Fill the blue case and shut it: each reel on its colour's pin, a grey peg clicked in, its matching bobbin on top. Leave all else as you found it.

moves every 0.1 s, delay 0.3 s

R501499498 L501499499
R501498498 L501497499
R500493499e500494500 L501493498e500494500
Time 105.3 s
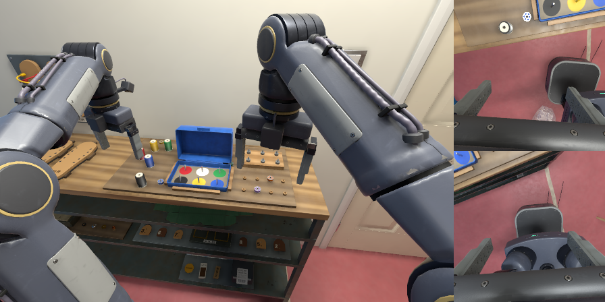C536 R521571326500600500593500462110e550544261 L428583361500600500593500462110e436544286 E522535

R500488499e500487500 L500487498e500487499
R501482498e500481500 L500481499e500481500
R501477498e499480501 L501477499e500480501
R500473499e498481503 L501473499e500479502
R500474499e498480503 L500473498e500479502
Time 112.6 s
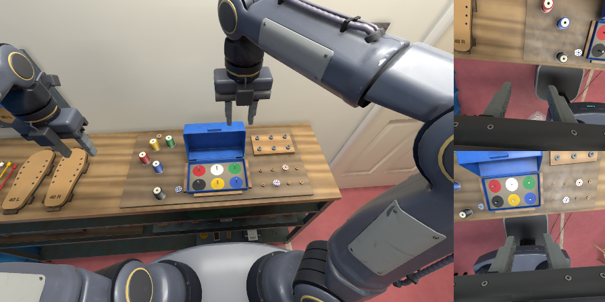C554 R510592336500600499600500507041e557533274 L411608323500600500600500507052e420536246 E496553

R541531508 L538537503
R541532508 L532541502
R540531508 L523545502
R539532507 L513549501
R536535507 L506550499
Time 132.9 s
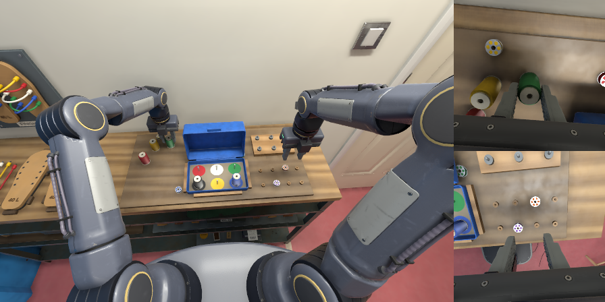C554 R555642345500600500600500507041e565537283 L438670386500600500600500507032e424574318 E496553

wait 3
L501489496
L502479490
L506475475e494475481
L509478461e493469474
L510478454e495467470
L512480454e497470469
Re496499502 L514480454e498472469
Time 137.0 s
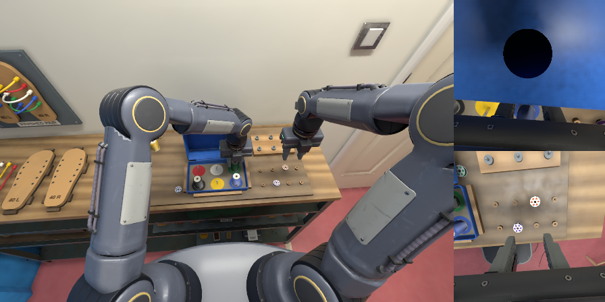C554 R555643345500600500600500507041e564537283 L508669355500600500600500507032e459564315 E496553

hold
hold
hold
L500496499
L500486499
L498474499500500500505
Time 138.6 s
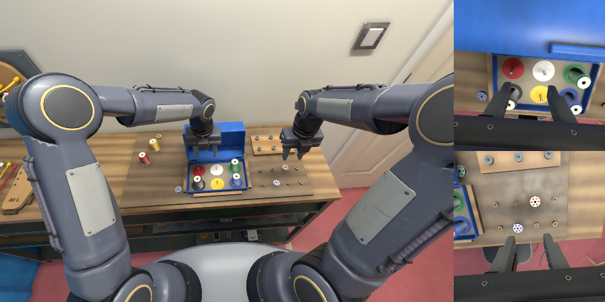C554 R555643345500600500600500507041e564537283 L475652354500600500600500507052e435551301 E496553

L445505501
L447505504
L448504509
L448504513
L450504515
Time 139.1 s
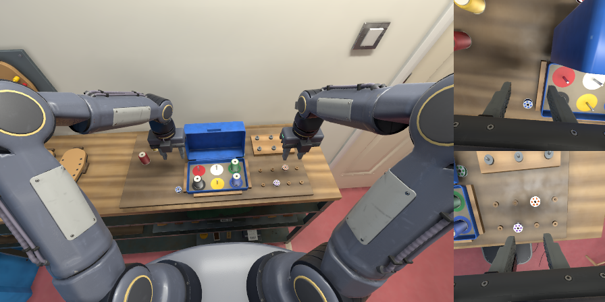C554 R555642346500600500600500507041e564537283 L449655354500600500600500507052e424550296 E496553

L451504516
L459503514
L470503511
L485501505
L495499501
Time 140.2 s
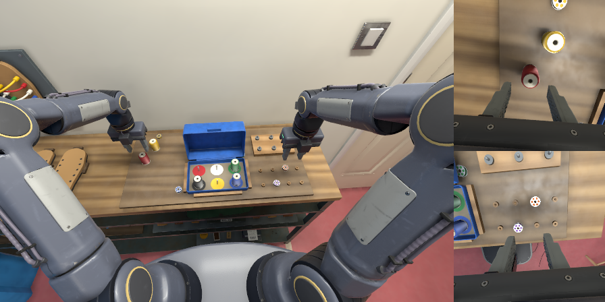C554 R555642345500600500600500507041e564537283 L416658364500600500600500507052e411558298 E496553

hold
L501499499
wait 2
L500506499
L500513499
L501520499e495510508
L501522499
L500521499
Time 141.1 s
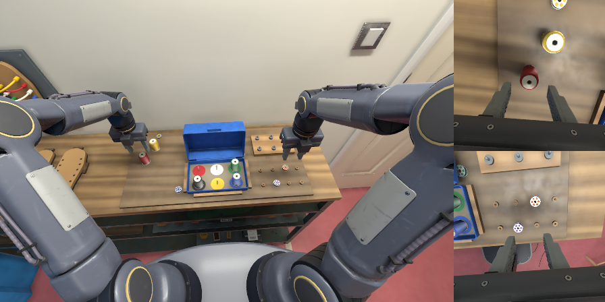C554 R555642345500600500600500507041e564537283 L416660364500600500600500507052e411558298 E496553

L500515499
L500508499
hold
hold
L500499499500500500460
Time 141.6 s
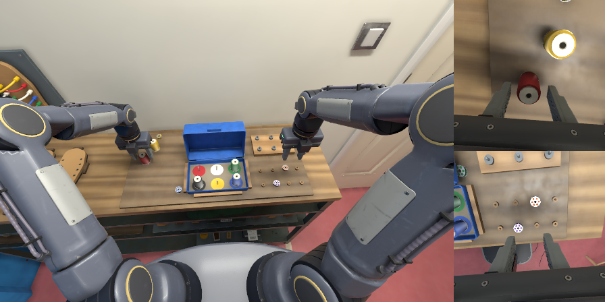C554 R555643345500600500600500507041e564537283 L416670364500600500600500507052e410563302 E496553

L501499499500500500460
L501499499500500500460
hold
hold
L500499499501500500460
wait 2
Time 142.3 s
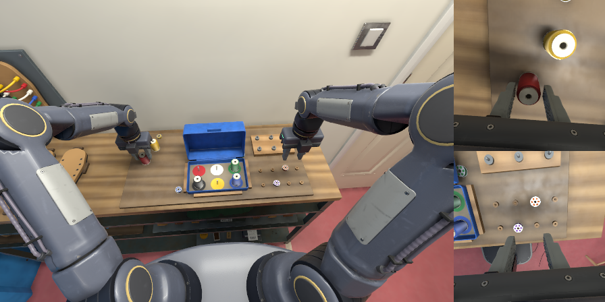C554 R555643345500600500600500507041e564537283 L416670364500600500600500507033e410564303 E496553

hold
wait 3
L502489499
L506479498
L520476495
L535478492
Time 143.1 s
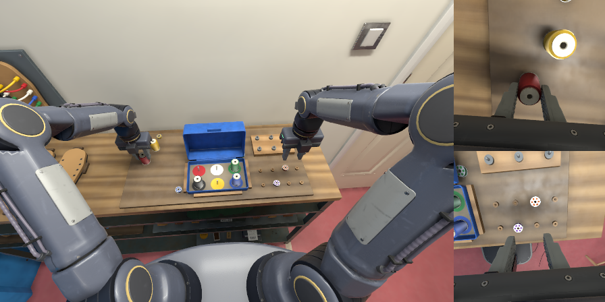C554 R555643345500600500600500507041e564537283 L416669364500600501600500507032e410563302 E496553

L544482490
L546487490
L546490490
L547490490
L546491489
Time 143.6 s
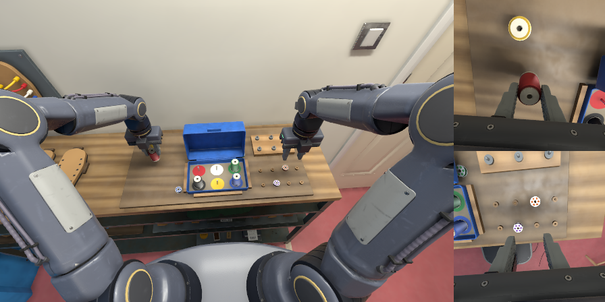C554 R555643345500600500600500507041e564537283 L432659361500600501600500507032e416556298 E496553

L547491489
L546491490
L545491490
L537495491e514500505
L526499493
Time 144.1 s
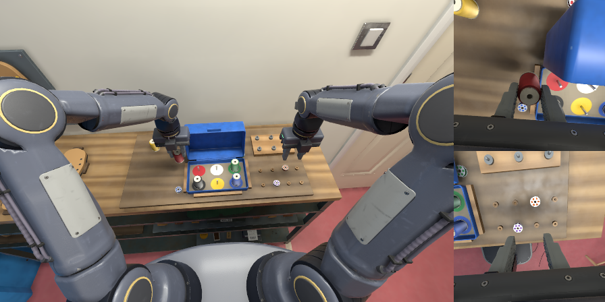C554 R555643345500600500600500507041e564537283 L458654356500600501600500507032e426551298 E496553

L512501496
hold
L500499499
hold
hold
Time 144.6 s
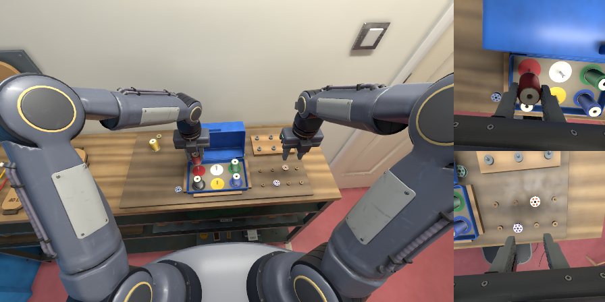C554 R555643345500600500600500507041e564537283 L472653353500600500600500507032e433550300 E496553

hold
L499499500
L498499500
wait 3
L500512499
L500524498
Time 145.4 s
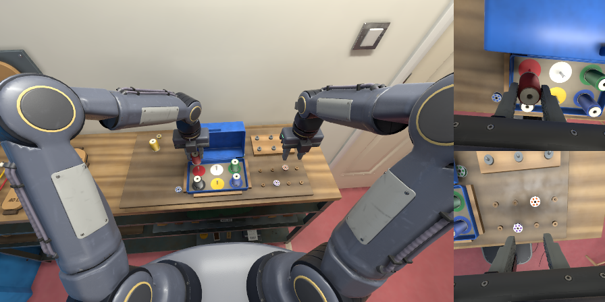C554 R555643345500600500600500507041e564537283 L472653353500600500600500507032e433550300 E496553

L500527498
L500523499
L500523499
L500521499
L499513499
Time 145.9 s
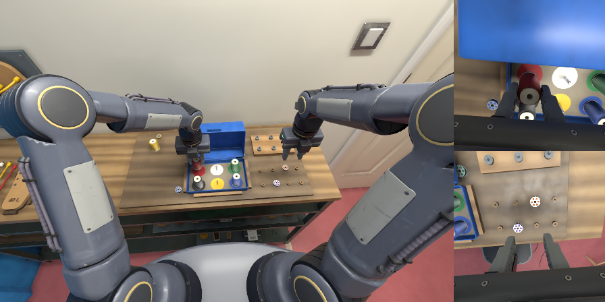C554 R555643345500600500600500507041e564537283 L472662353500600500600500507032e435553304 E496553

hold
L500500499
hold
L500500499500500500515
hold
hold
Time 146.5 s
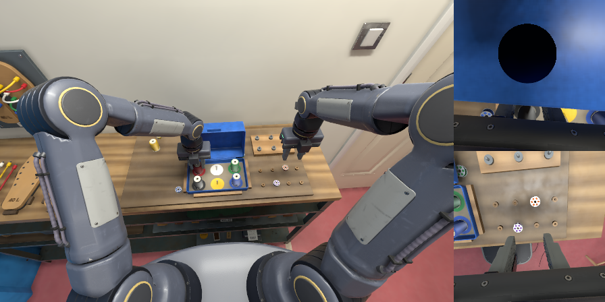C554 R555643345500600500600500507041e564537283 L472670353500600501600500507032e436557308 E496553

hold
L500497499
L500488499
L499477499500500500505
L494466499
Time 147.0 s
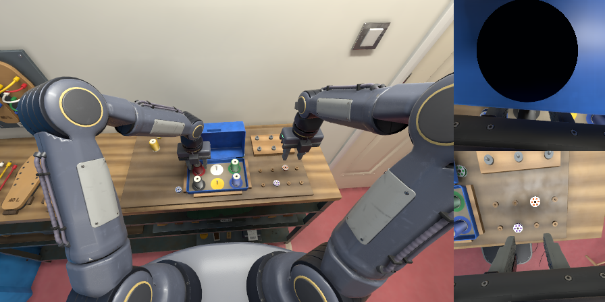C554 R555643345500600500600500507041e564537283 L472669353500600500600500507047e436557308 E496553

L486460499
L472468500
L459482500
L453496503
L454503508
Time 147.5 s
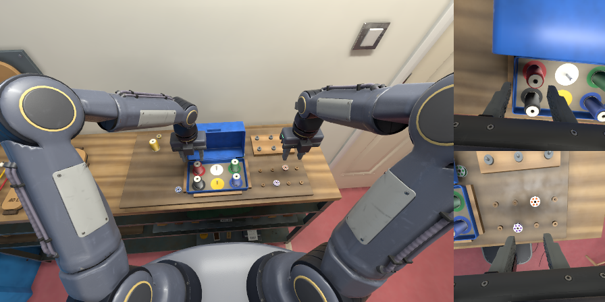C554 R555643345500600500600500507041e564537283 L465653353500600501600500507052e430550298 E496553

L455506516
L460507524
L465507530e487520517
L467506535
L469506536
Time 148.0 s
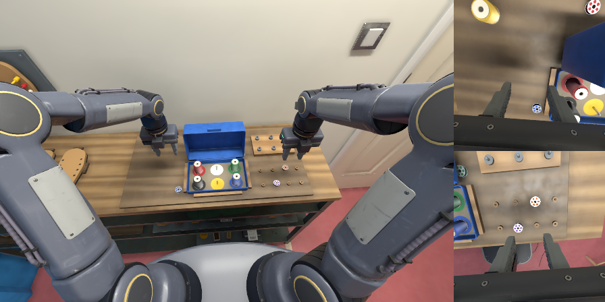C554 R555643346500600500600500507041e564537283 L441654360500600500600500507052e421553297 E496553

L471505535
L476504528
L482503520
L491501510
hold
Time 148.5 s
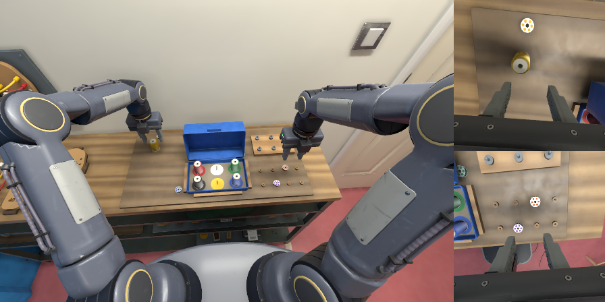C554 R555642345500600500600500507041e564537283 L426657378500600500600500507052e417563306 E496553

hold
L501499499
hold
L501499500
L502499500
hold
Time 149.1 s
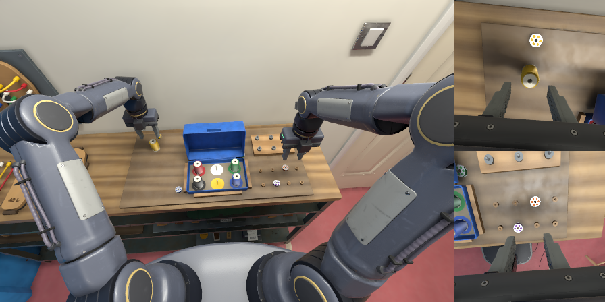C554 R555642345500600500600500507041e564537283 L423658382500600500600500507052e416567310 E496553

hold
hold
L500506499
L500513499
L499520499
L499522499
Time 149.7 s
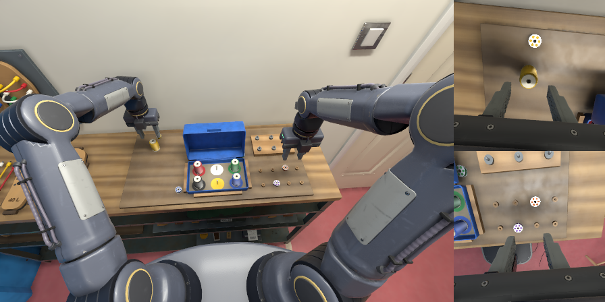C554 R555642345500600500600500507041e564537283 L423658382500600500600500507052e417568310 E496553

L500520498
L500515498
L500508499
hold
hold
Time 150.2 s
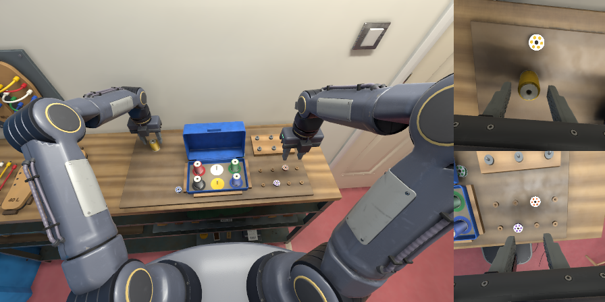C554 R555643345500600500600500507041e564537283 L423669382500600500600500507052e416572313 E496553

L501499499500500500460
L501499499500500500460
L500499499500500500460
L500499499500500500460
L500499499500500500465
hold
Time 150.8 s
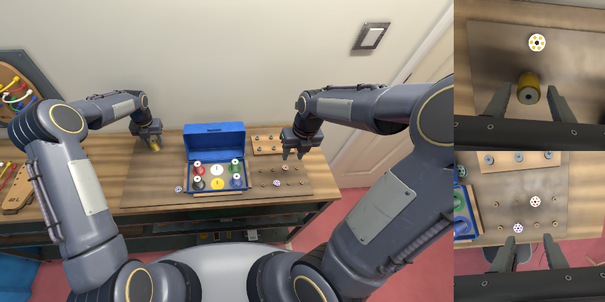C554 R555642345500600500600500507041e564537283 L423671382500600500600500507043e416573314 E496553

hold
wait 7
L502489496
L506479491
L516476479
L525478468
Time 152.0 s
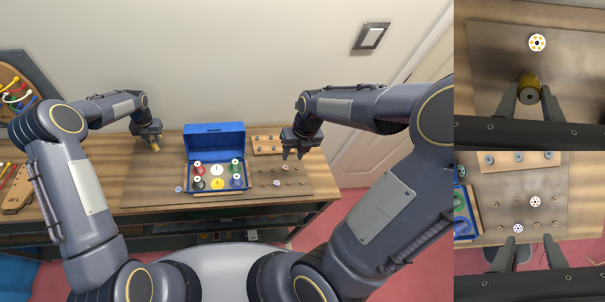C554 R555643345500600500600500507041e564537283 L423670381500600500600500507032e416573314 E496553

L530480462
L530481462
L531482463
L532483464e505480478
L536486468
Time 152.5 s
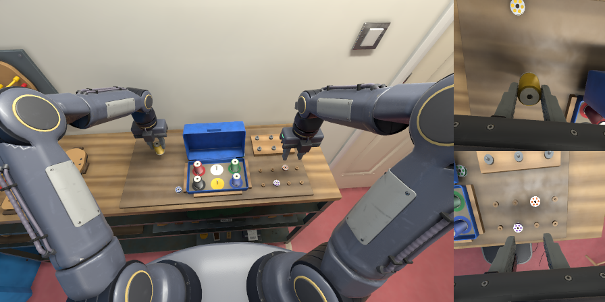C554 R555642345500600500600500507041e564537283 L434658367500600501600500507032e419559304 E496553

L541491473
L546496478
L549498481
L548499483
L548500483
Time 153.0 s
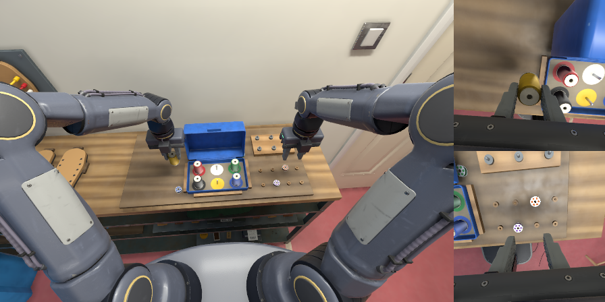C554 R555642346500600500600500507041e564537283 L457651349500600500600500507032e426548293 E496553

L549499483
L548500483
L539502486
L526504491
L513503495
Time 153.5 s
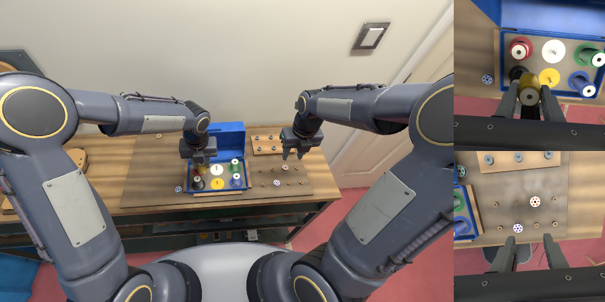C554 R555642346500600500600500507041e564537283 L484651340500600500600500507032e439546296 E496553

hold
hold
hold
L500499499
hold
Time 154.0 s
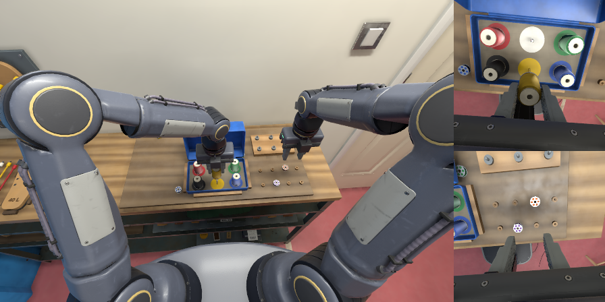C554 R555643346500600500600500507041e564537283 L491653338500600500600500507032e443547298 E496553

L500506499
L499518499
L499526499
L500525499
L500523500e505511514
L500523499
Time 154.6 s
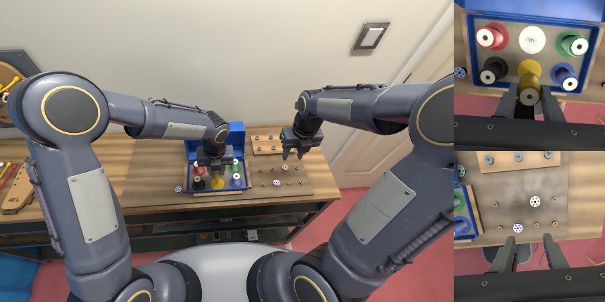C554 R555643346500600500600500507041e564537283 L491660338500600500600500507032e445549301 E496553

L499517499
L499507499
hold
hold
hold
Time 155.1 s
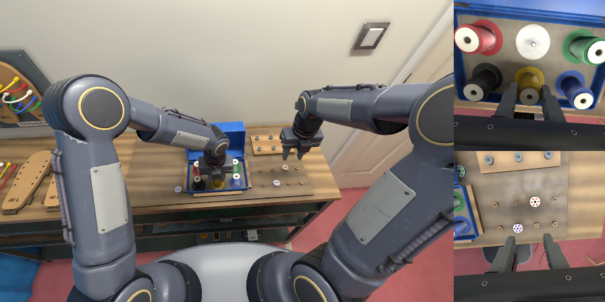C554 R555643345500600500600500507041e564537283 L491670338500600500600500507032e448554306 E496553

L500500499500500500514
hold
hold
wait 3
R493498501500500501526 L499492499
R483496505 L499480499
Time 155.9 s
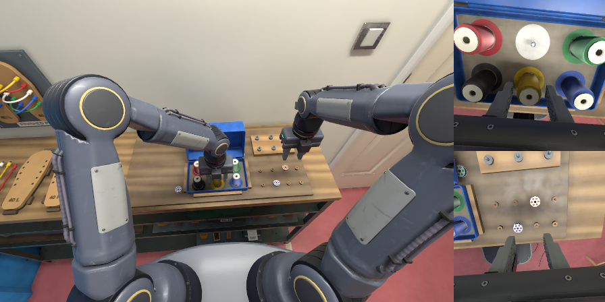C554 R555643345500600500600500507041e564537283 L491670338500600500600500507046e448554306 E496553

R471493510 L495467501500500500493
R460490514 L486457503
R454489516 L473461508
R451488517 L460473512
R452489517 L451487515
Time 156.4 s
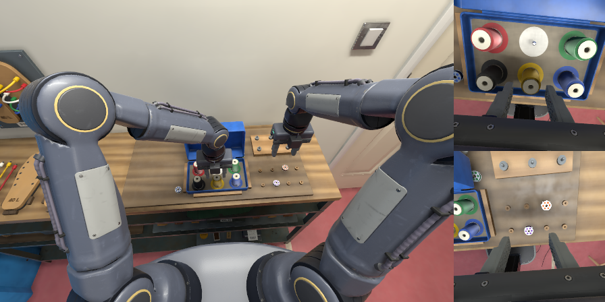C554 R543640350499600500600501507067e559538287 L488657339500600500600500507046e442548299 E496553

R453489517 L448494516
R452488517 L448497517
R453489516 L449498517
R452489517 L447498517
R454489517 L448498516
